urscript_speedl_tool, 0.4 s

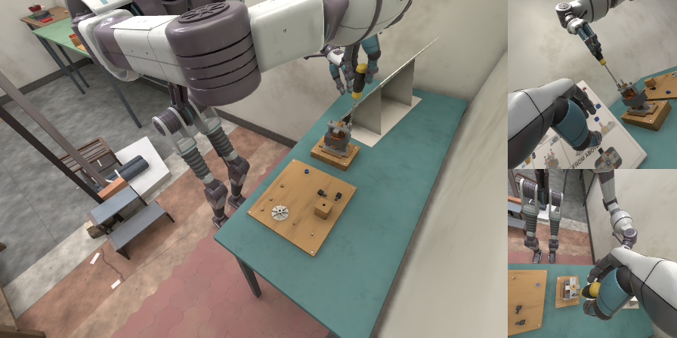R 261 377 644, 9 97 -24, -31 25 92, 40, tips 21 28 153, 34 88 154, 9 89 155. L 308 566 871, 22 79 -57, -27 61 74, 41, tips 21 -28 153, 30 -89 155, 6 -89 154. Base. Camera 1524, -9 76 65, 99 12 0

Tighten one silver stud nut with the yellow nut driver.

speedl(in_tool([0.001, 0.001, 0.000, 0.00, -0.54, -2.01]), a=5) # right
rq_move(168) # right
set_thumb([0.000, 0.000, 0.000]) # right
set_index([0.000, 0.000, 0.000]) # right
set_middle([0.000, 0.000, 0.000]) # right
speedl(in_tool([0.000, 0.000, 0.000, 0.00, 0.00, 0.00]), a=5) # left
rq_move(167) # left
set_thumb([0.000, 0.000, 0.000]) # left
set_index([0.000, 0.000, 0.000]) # left
set_middle([0.000, 0.000, 0.000]) # left
set_base([0.000, 0.000, 0.000])
